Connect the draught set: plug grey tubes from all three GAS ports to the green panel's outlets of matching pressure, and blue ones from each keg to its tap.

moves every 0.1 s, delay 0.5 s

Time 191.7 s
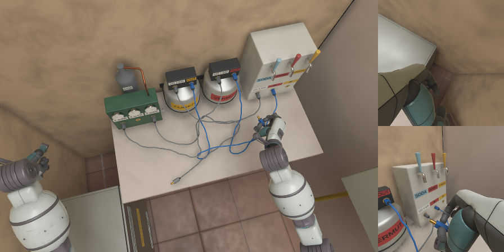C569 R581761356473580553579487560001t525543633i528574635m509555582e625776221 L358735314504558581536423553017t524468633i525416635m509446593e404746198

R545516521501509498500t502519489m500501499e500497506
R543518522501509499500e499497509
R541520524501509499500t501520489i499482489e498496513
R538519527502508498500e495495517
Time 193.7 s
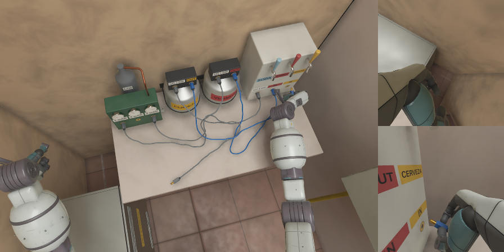C569 R635794410507578562597479514001t525544634i526574636m509556580e605763257 L358735314504558581536423553017t524468633i525416635m509446593e404746199

hold
R499500500
hold
R500500500
R501500500499499500500
R500500501494498499500
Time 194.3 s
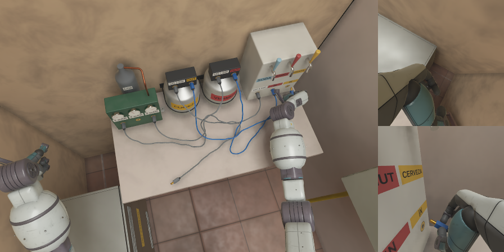C569 R635795411507578562597479514001t525544634i527574636m509556580e604763257 L358735314504558581536423553017t524468633i525416635m509446593e404746199

R499500501489497499500e503488510
R498499502486496499500
R498500501485495499500
R498501501485495499500
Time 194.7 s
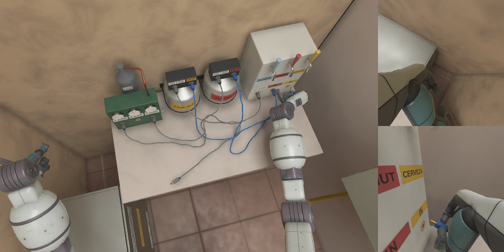C569 R635795410507578562597479514001t525544634i527574636m509556580e604763257 L358735314504558581536423553017t524468633i525416635m509446593e404746199

R498500501486496499500
R499499501491498499500
hold
hold
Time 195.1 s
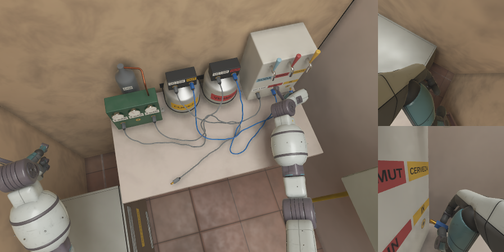C569 R635795410506585552596481520001t525544634i527574636m509556580e605759260 L358735314504558581536423553017t524468633i525416635m509446593e404746199

hold
R498498505500498500500
R496497509
R498499511
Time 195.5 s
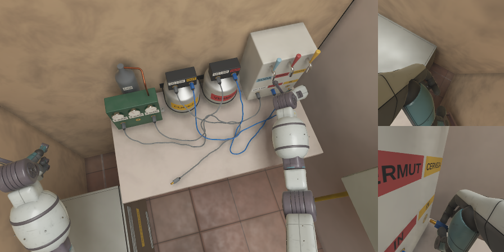C569 R634795410505593536594484529001t525544634i527574636m509556580e603753266 L358735314504558581536423553017t524468633i525416635m509446593e404746198

R500502508
R500502505501499501500
R499498504503499502500
R499496503505499502500
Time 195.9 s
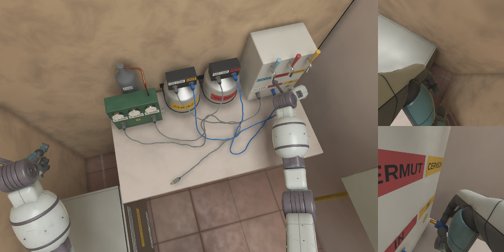C569 R634795410505593536594484530001t525544634i527574636m509556580e603753267 L358735314504558581536423553017t524468633i525416635m509446593e404746199

R498495504506500502500
hold
hold
R499496502501499500500
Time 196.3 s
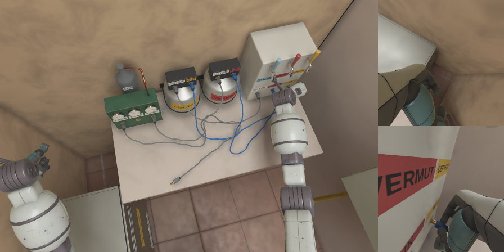C569 R633795414504593536594484531001t525544634i527574636m509556580e601750270 L358735314504558581536423553017t524468633i525416635m509446593e404746198

hold
hold
hold
R497496504502500500500
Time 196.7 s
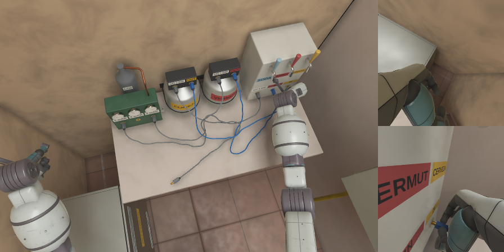C569 R633795415502591541594485530001t524544633i526574636m509556580e602752268 L358735314504558581536423553017t524468633i525416635m509446593e404746199

R496496507503500501500
R495496510
R495496511501501501500
R495496511501501500500
R495497512
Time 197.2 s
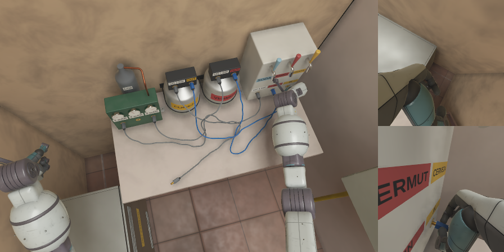C569 R633795415501591541594485530000t523544633i526574636m509556580e602752268 L358735314504558581536423553017t524468633i525416635m509446593e404746199

R496497510501500500500
hold
Rt508521488i505478486m500500499
hold
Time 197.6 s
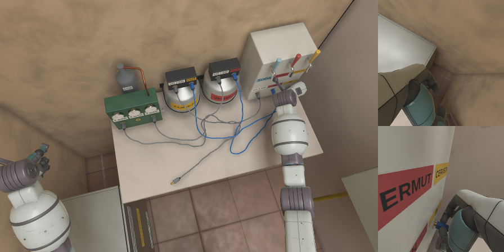C569 R632794417501590543595486528000t522544633i526575636m509556580e600750270 L358735314504558582536423553017t524468633i525416635m509446593e404746199

hold
R496497509
R495497509
R494499509
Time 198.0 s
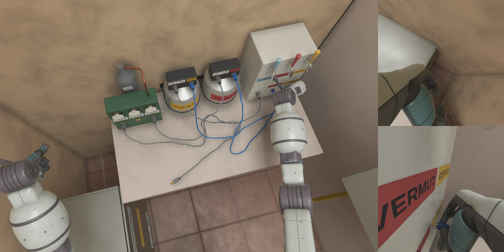C569 R632794418501590543595486527000t520544633i526575636m509556580e599749271 L358734314504558582536423553017t524468633i525416635m509446593e404746199

R493503507501500499500
R495504506
R498505507
R500503508
R501501509500498499500
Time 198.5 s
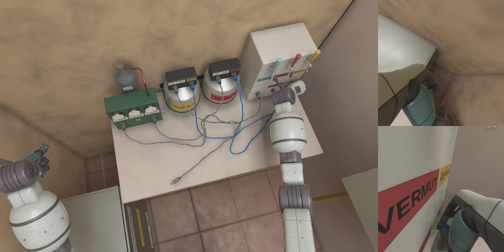C569 R631794419501590543595486527001t519544633i526575637m509556579e598749272 L358734314504558582536423553017t524468633i525416635m509446593e404746199

R498501509
R496501509
R496501508501499500500
hold
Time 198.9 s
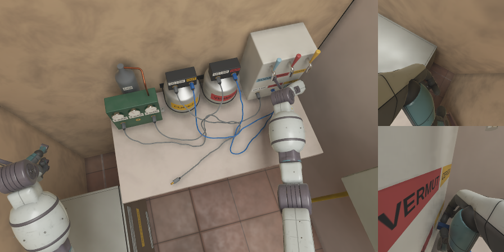C569 R631794419503590544595485526001t519544632i526575637m509556579e598748272 L358735313504558582536423553017t524468633i525416635m509446593e404746198

R497501508
hold
R497501507t506516492i504483490
R499501502500498500500t502506498i501494497
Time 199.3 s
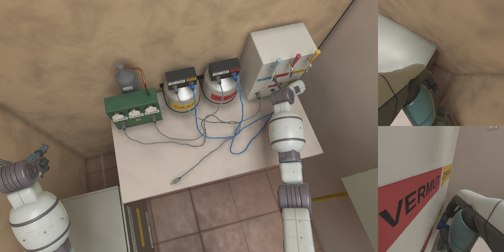C569 R631794419503590544595484526001t520544632i526575636m509556579e598748272 L358735314504558582536423553017t524468633i525416635m509446593e404746198

R501500497500496500500t500499500i499500500
R502500496i498500500
R502500495500497500500t500498500i500501500
R501501496504498501500t499498500
R501501497508498503500t499496500i500503499
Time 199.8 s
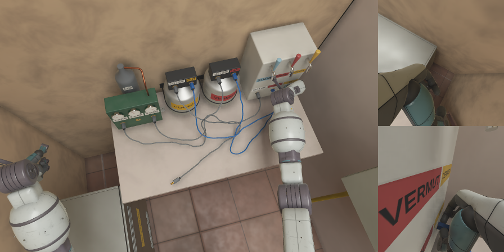C569 R631794419503590544595484526001t520544632i528575637m509556579e598748272 L358735314504558582536423553017t524468633i525416635m509446593e404746199

R500501498510498504500t501492501i499507499m500499504
R500500498510498504500t503490501i499510498m500500507
Ri499506499m500500507
Rt503497500i500501499m500500508
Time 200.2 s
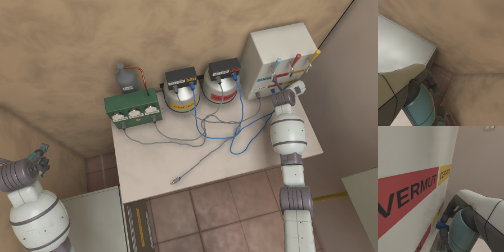C569 R631794418502590544594483530004t520542632i526577637m509556579e600751269 L358735314504558581536423553017t524468633i525416635m509446593e404746198

R499499501501500500500m500500507
Ri500499500m500499506
hold
R501498499
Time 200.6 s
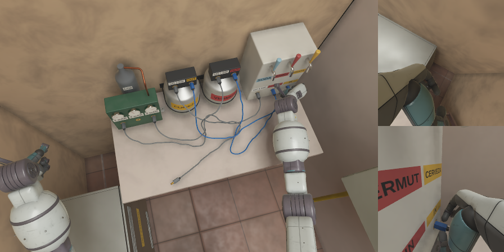C569 R631794417496583555594484531016t522534633i526585635m509555584e604757263 L358735314504558581536423553017t524468633i525416635m509446593e404746198

R502490490
R504481480500499500500e521510480
R507474467500495501500e535513468
R509471459499491502500e544513459
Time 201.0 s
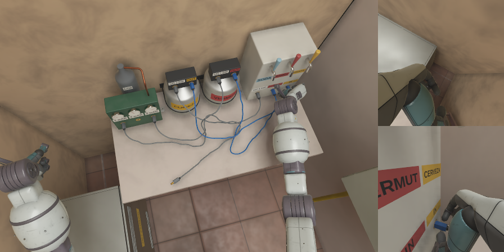C569 R631794417496583556594483531017t524532633i525584635m509554592e604757262 L358735314504558581536423553017t524468633i525416635m509446593e404746198

R503473452499487502500e546512453
R494477450499485502500e544509452
R483481452499483503500
R477484454498482503500
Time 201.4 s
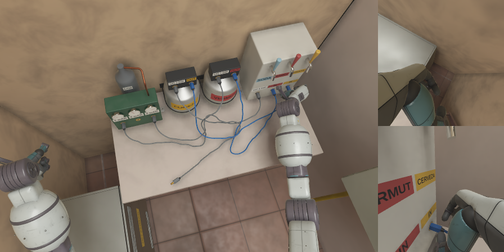C569 R632789412496582556593483531017t524532633i525585635m509554593e608760258 L358735315504558581536423553017t524468633i525416635m509446593e404746198

R471490455498481503500
R467492458498481503500e528499464
R464495460498480504500e526496467
R463497462498479504500e523494471
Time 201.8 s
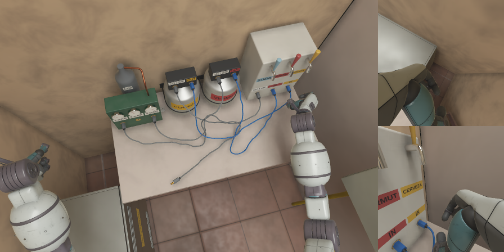C569 R631779393484582554587486547017t524532633i525585635m509554593e625765240 L358735314504558582536423553017t524468633i525416635m509446593e404746198

R462498464498479504500e520494474
R461500466498479503500e519492478
R460502467498479503500e517491482
R459502469498480504500e516490486
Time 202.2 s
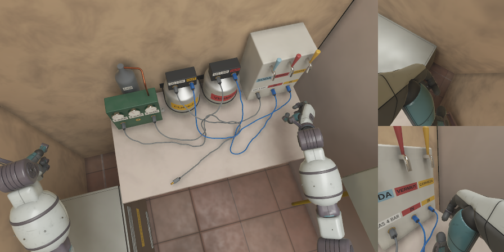C569 R617775375469583546572489568017t524532633i525585635m509554593e637766223 L358735314504558581536423553017t524468633i525416635m509446593e404746198

R459504470498480504500
R458506471498479504500
R457505473499479504500
R457506473499479504500
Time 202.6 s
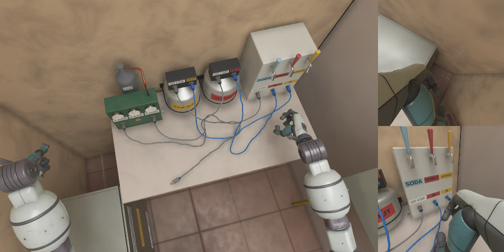C569 R601775360454582534551493586017t524532633i525585635m509554593e645764212 L358736314504558581536423553017t524468633i525416635m509446593e404746198

R456509472498479504500
R454508472498480504500
R453509472498480503500
R453509473499480503500
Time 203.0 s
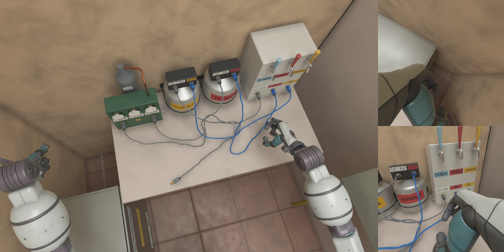C569 R583776347443581517525497597017t524532633i525585635m509554593e650761207 L358735314504558581536423553017t524468633i525416635m509446593e404746199

R452509473499481503500
R452510473498481504500
R452511473498482503500
R453511475499483503500
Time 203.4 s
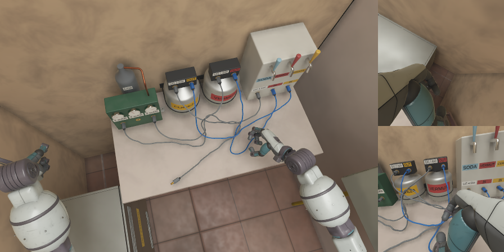C569 R565779335438578499497499600017t524532633i525585635m509554593e653758208 L358735314504558581536423553017t524468633i525416635m509446593e404746199

R456509477499486503500
R462508479499488502500
R472506484499492502500
R481504490499495501500
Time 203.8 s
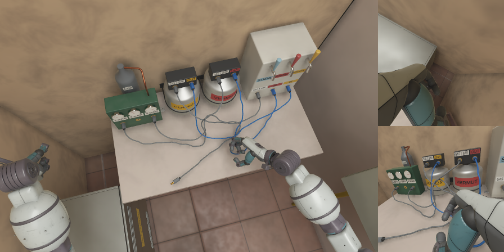C569 R545783323437576481471500596017t524532633i525585635m509554593e652757212 L358735314504558581536423553017t524468633i525416635m509446593e404746199

R491503496
hold
R500501500
hold
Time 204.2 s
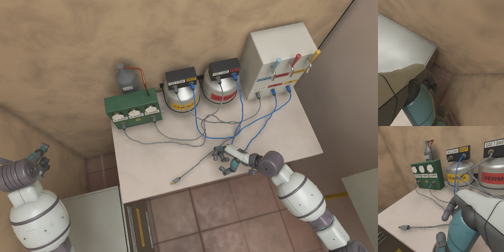C569 R529787313440574469453500589017t524532633i525585635m509554593e646760218 L358735314504558581536423553017t524468633i525416635m509446593e404746199

hold
hold
B501499505
B502499519
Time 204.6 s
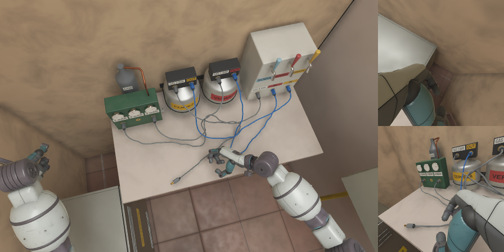C569 R525788311441573467451500587017t524532633i525585635m509554593e644762220 L358735314504558581536423553017t524468633i525416635m509446593e404746199

R500500500 B504499537
B505498549
B505498549
B504499538
B502500518
hold
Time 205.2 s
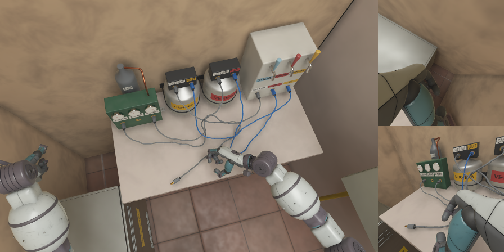C569 R523787312441573466450500586017t524532633i525585635m509554593e643762222 L355735312502558581535423554017t524468633i525416635m509446593e403746197

hold
hold
hold
hold
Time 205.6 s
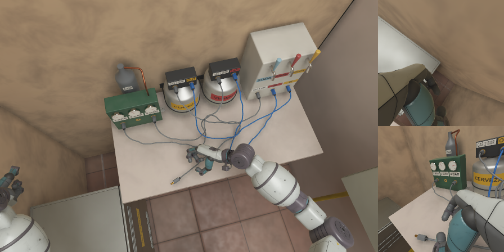C569 R500788313447573458439501579017t524532633i525585635m509554593e632762240 L334736291492558581528423558017t524468633i525416635m509446593e397746183

hold
hold
hold
hold
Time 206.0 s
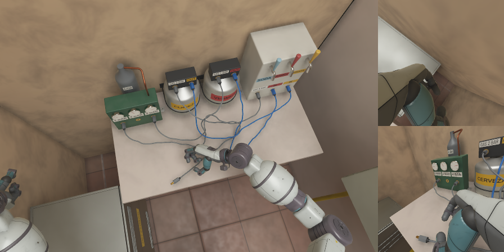C569 R500787312447573458438500579017t524532633i525585635m509554593e631762240 L335735290491558581528423558017t524468633i525416635m509446593e397746182

hold
R495505497
R489511494
R484518491
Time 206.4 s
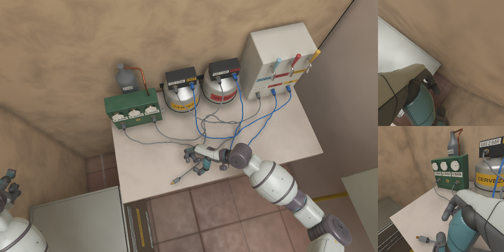C569 R500787312447573458438500579017t524532633i525585635m509554593e631762240 L334735290491558581528423558017t524468633i525416635m509446593e397746182

R483519491
R484518491
R488513493
R494507496
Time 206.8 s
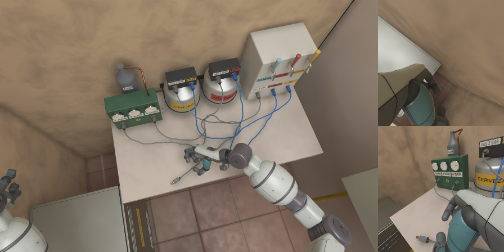C569 R499788312447573458438500579017t524532633i525585635m509554593e631762240 L334735290491558581528423558017t524468633i525416635m509446593e397746182

R498502499
R500500500
R500501500500499500500
hold
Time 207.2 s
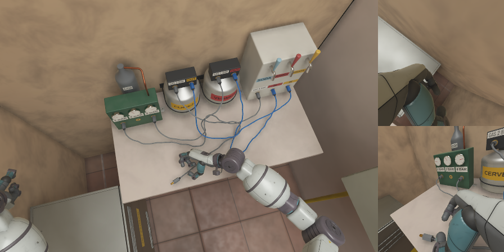C569 R493795309447573458438501579017t524532633i525585635m509554593e627766239 L334735290491558581528423558017t524468633i525416635m509446593e397746182

hold
hold
hold
R500499500
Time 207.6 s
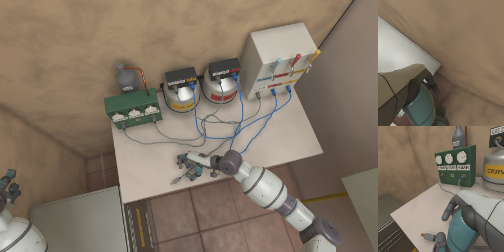C569 R491797308447573458438500579017t524532633i525585635m509554593e625768238 L334735290491558581528423558017t524468633i525416635m509446593e397746182

hold
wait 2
R491510491500501500500
R482520484
R478529480500502501500
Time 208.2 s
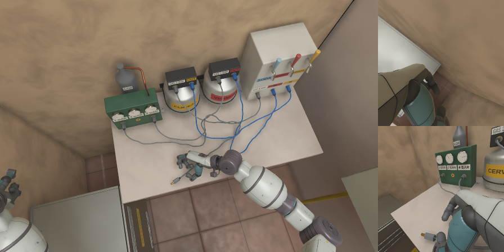C569 R491797308447573457438500578017t524532633i525585635m509554593e625768239 L334735290491558581528423558017t524468633i525416635m509446593e397746182

R480529484
R487527489500501500500
R493520494
R498511498
hold
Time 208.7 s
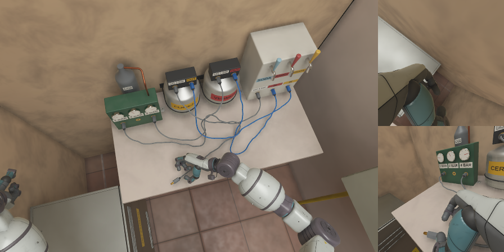C569 R488801305447573458438501579017t524532633i525585635m509554593e623770237 L334735290491558581528423558017t524468633i525416635m509446593e397746182

hold
Rt499499501m500501501
hold
R500503499502500497500
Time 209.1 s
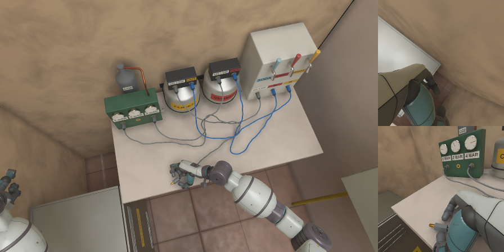C569 R481811300446573458439500579017t524532633i525585635m509554592e619776232 L334735290491558581528423558017t524468633i525416635m509446593e397746182

R499503499504500494500i500499501m499500502
R498503498506500493500t498499502
R498503498506500493500
Rt498499502
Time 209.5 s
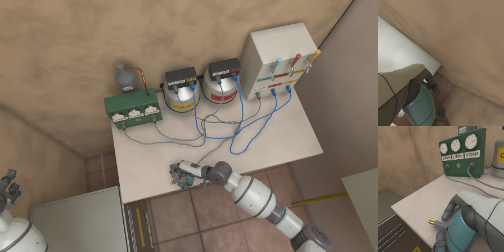C569 R481812300446573459439500580016t525533632i525585635m509554592e618776232 L334735289491558581528423558017t524468633i525416635m509446593e397746182

R499504499501500498500
Rt498498501
Ri500501500m501500500
Rt499500501i500498500
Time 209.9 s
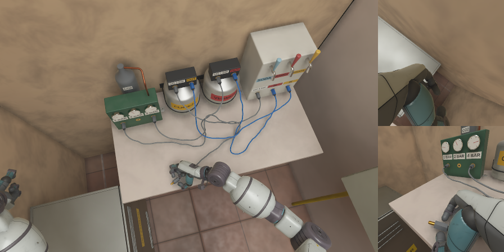C569 R481812300451578462439500580016t525533633i526584635m508554593e618775233 L334735290491558581528423558017t524468633i525416635m509446593e397746182

Rt499504500i500495500
hold
Ri501495500
Rt499503500i500495500
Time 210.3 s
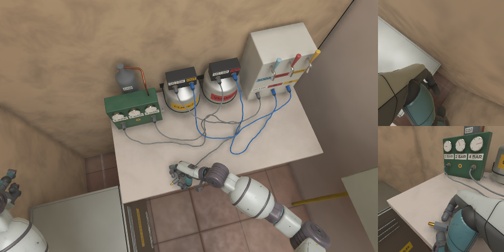C569 R481812300454582465439500580016t524533633i526583636m508554594e618775234 L334735290491558581528423558017t524468633i525416635m509446593e397746182

Ri500495500
Rt499503500i500495500
Rt499503501i500499500
Rt500502499i501496498m500500499
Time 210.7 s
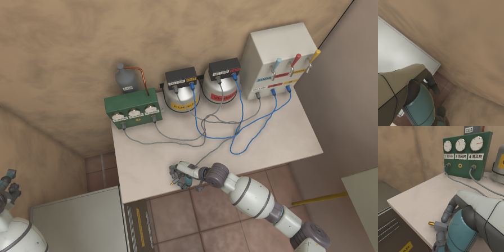C569 R481812300454582465439500580012t525534633i526580635m509554593e618775234 L334735289491558581528423558017t524468633i525416635m509446593e397746182

Rt500512496i502488494m500500497
Rt501520491i504480489m500499496
R500503500t502523490i505479488m500500496
R500501500m500500496
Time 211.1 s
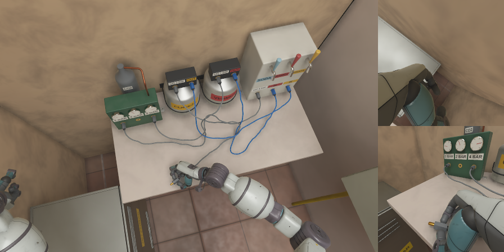C569 R481812300454582465440500580007t525537633i527575636m509554593e618775234 L334735290491558581528423558017t524468633i525416635m509446593e397746182

R500491500500502500500t502523489i504481489m500500496
R501478500501506500500m500500496
R501467499501512500500t503522489i503483491m500500496
R501464498501517499500t503518492i503486494m500500496
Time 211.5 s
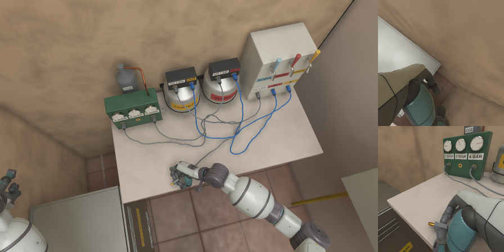C569 R481812300454582465439500580004t525538632i527571634m509554591e618775234 L334735290491558581528423558017t524468633i525416635m509446593e397746182

R496468503502520499500t504520491i503484492m500500496
R491473509502521499500t505522489i501483490m500500496
R487479515501521499500t506523488i499482489m500501497
R485484518501520498500t507523488
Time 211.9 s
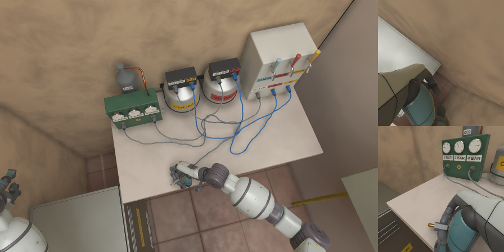C569 R481808300453582467442500582003t523538633i527570633m509554586e618776233 L334735290491558581528423558017t524468633i525416635m509446593e397746182

R484487518502520498500m500502499
R483488517502521498500
R483490517502521498500
R483491518502521498500
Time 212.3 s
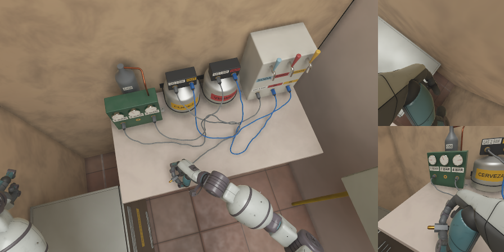C569 R480795302447583482466499594003t521539633i528569634m509554581e611783225 L334735289491558581528423558017t524468633i525416635m509446593e397746182

R482493518502521498500
R482494517502521499500
R482495518502521498500e453503504
R481497517502521498500e463496517
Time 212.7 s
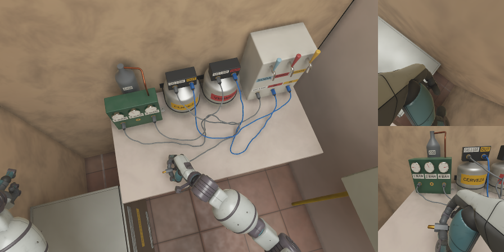C569 R474789310445584498493498600003t521539633i528569634m509556579e592791222 L334735290491558581528423558017t524468633i525416635m509446593e397746182

R481499519502521498500e467493524
R481501519501521498500e471490529
R481503519501520498500e473486534
R481502519502520499500e470485531
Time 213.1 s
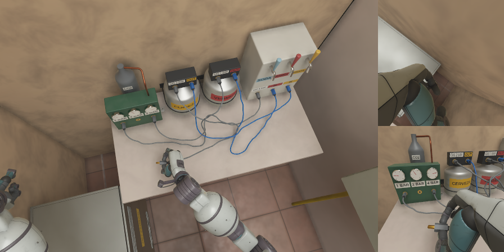C569 R467785318448584516522496597004t521539633i528569634m509556579e570796220 L334735290491558581528423558017t524468633i525416635m509446593e397746182

R481505518501520499500e468484529
R481507518501521499500e462484523
R481506520502521498500e455484516
R480508520501520498500e450485508
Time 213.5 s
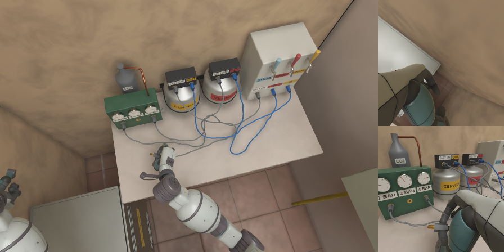C569 R460785326457585531550493587004t521539633i528569634m509556579e557794228 L334735290491558581528423558017t524468633i525416635m509446593e397746182

R480510520501520498500e449483507
R481510522501520499500
R481509525501520499500
R482510527501520499500
